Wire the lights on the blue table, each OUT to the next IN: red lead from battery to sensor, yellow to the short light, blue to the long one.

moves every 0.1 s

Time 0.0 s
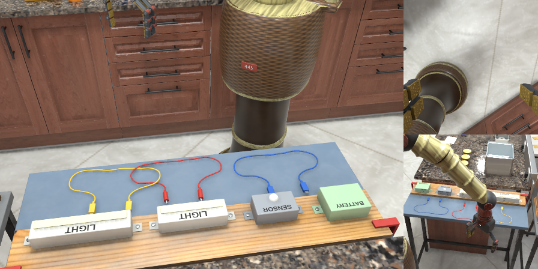C540 R446631538500600500411500546132e515488568

R502498501
B501498504
B505491513
R500499500 B510482526
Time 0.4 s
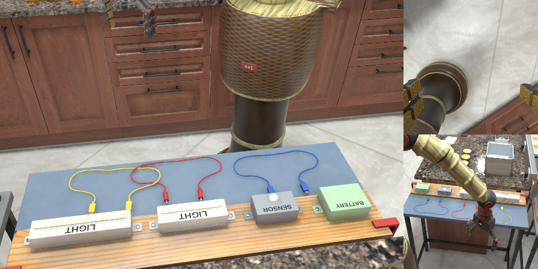C540 R446631536500600500410499544132e514488567

B516473540
B521466553
B525459563
B528454570
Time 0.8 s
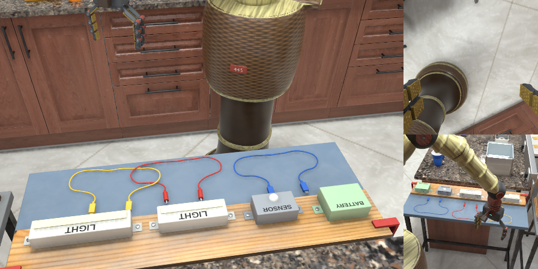C540 R439632515500600500404500529132e502489558

B531450576
B533449579
R502498501 B533449580
B531450577
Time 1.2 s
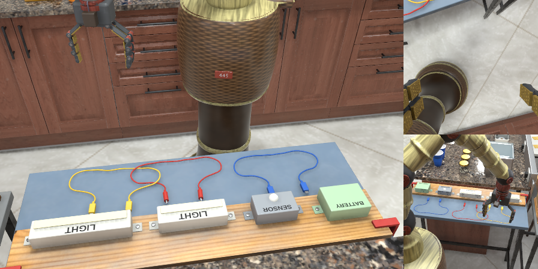C540 R435632489500600500400500510132e488488542

B529453573
B526457565
B522463555
B517471544
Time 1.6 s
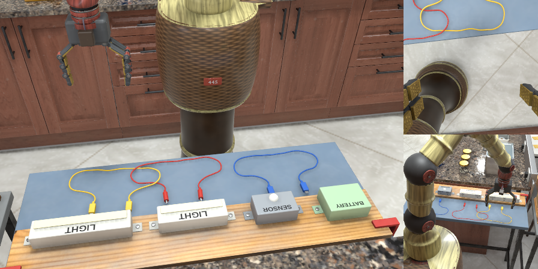C540 R437632464500600501400500491132e479488526

B512480531
B507489517
hold
hold
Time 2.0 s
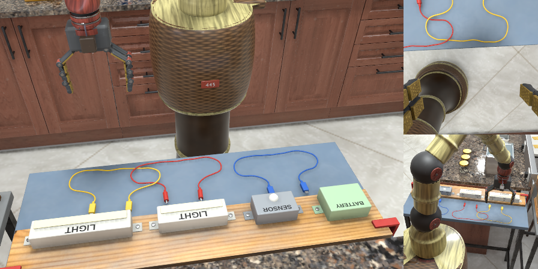C540 R439631456500600500401500485132e478488521

hold
hold
hold
hold
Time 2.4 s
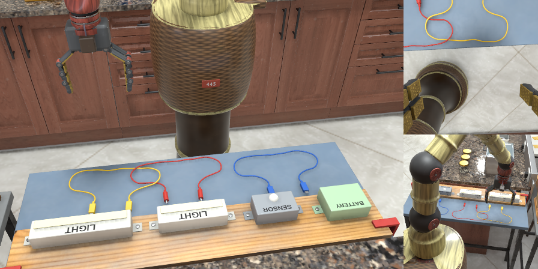C540 R439632456500600500401500485132e477488520

hold
hold
R510501497500500500460
R520505491500500500460
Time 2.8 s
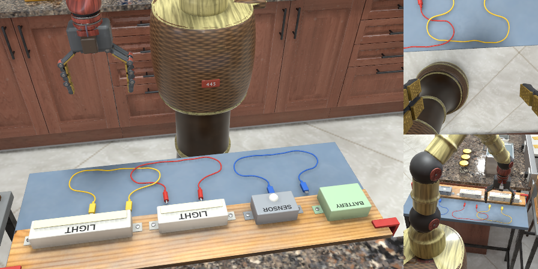C540 R441632455500600500401500485132e477488520

R533509483500501500460
R542511478
R547513477
R547513477499500500460
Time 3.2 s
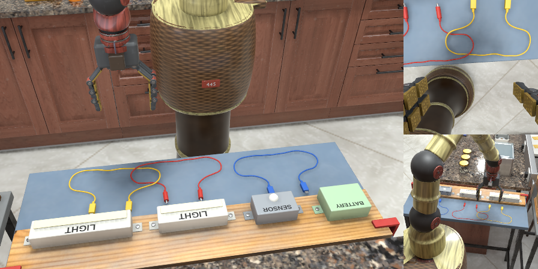C540 R458638446499600501401499486114e483491514

R547513477499500499460
R547513476499500499460
R547513476499501499460
R547513475499501499460
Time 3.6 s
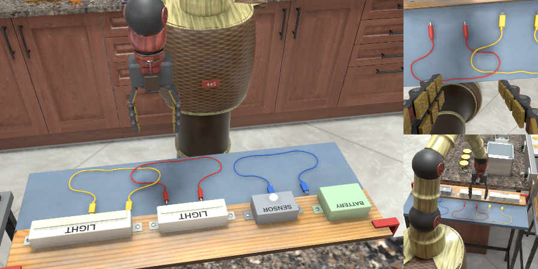C540 R477644436499600501401499487077e491495505

R547513476499500499460
R547513476499500499461
R546516477
R542520478499501499500
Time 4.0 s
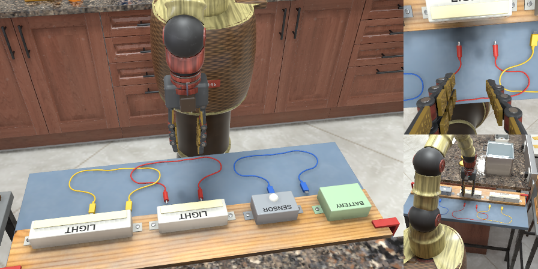C540 R497651426499600501401499488041e500502496

R529527485
R515531492
R504527498
R500518500
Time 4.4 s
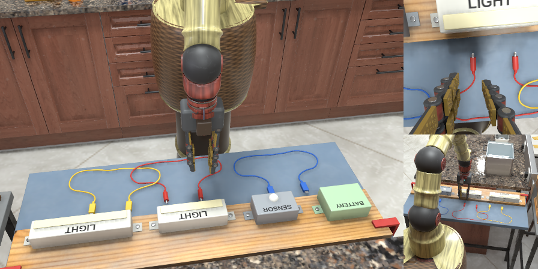C540 R503663422500600501401500488034e504510488

R498508501
hold
hold
hold
hold
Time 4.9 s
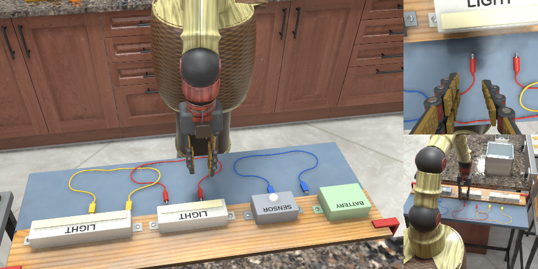C540 R503664422500600500401500488034e504512487

hold
R500498502
R499497502
hold
hold
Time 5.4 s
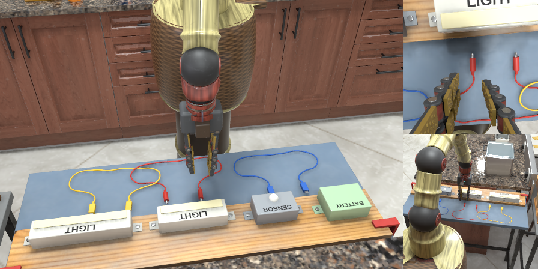C540 R503664423500600500401500488034e503511488

hold
R499506500500500500494
R499514499
R498525499
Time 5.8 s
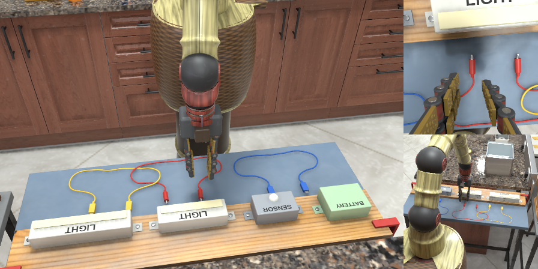C540 R502668422500600500401500488034e503514486

R498530498
R498531500
R499526500
R499518501
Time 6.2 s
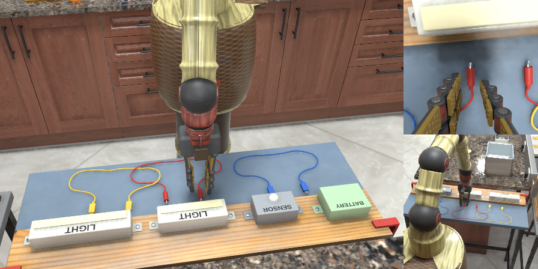C540 R502680421500600501401500488028e503523480

R500512502
R500505502
hold
hold
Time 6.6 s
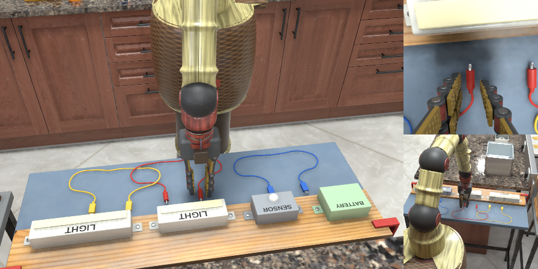C540 R502683421500600500401500488028e503525479

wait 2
R500499501500500500490
R500499501500500500490
R500499501500500500490
hold
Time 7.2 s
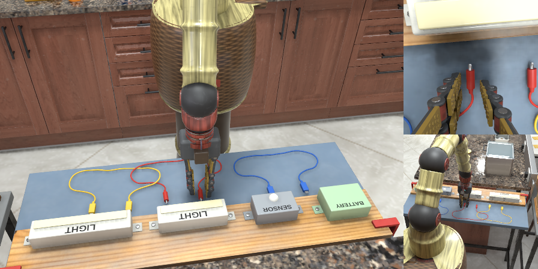C540 R502683421500600500401500488027e503525479

hold
R500499502500501500478
hold
R500498501500500500500
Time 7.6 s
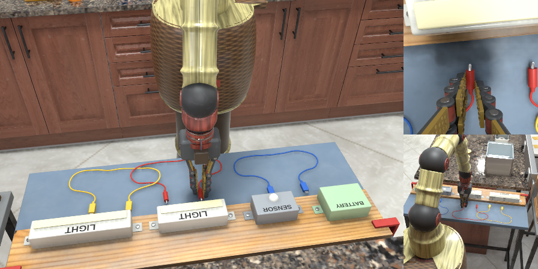C540 R502683421500600500401500489012e503525479

hold
hold
hold
hold
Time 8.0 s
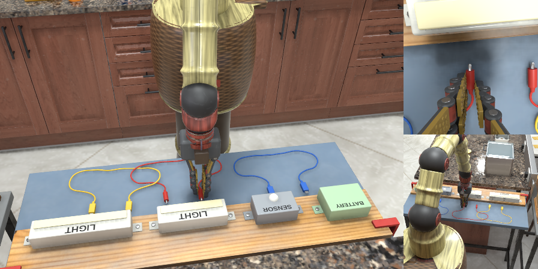C540 R502683421500600500401500489011e503525479

hold
hold
R499489502
R502478504
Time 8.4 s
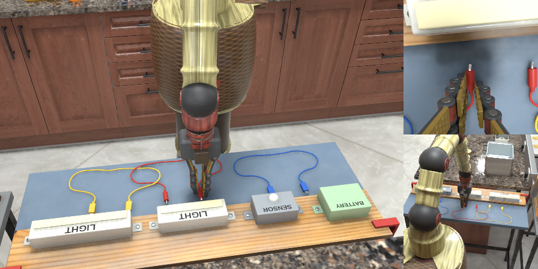C540 R502683421500600500401500489010e503524480

R514470506500499500500
R529470509
R542478510500498500500
R550486511
